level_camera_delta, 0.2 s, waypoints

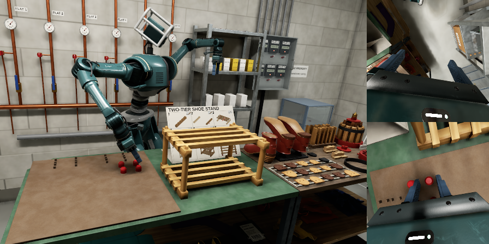R -176 504 1068, 46 87 19, 38 0 -93, 40. L 244 161 1839, 0 100 0, 33 0 94, 110. Base. Camera 578, 2 28 96, 100 -7 0

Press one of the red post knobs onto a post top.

R500514501 L500500500 B500500500
